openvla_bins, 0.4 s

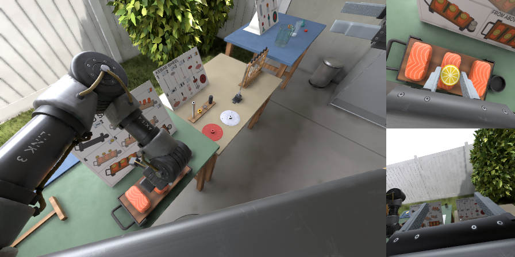R 343 -255 356, -79 -45 41, 60 -67 44, 110. L -156 195 624, -30 35 89, 61 -65 46, 45. Base. Camera 727, 0 -58 -82

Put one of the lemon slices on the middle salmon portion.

128 128 128 128 128 128 255 127 133 136 128 129 127 101 128 128 128
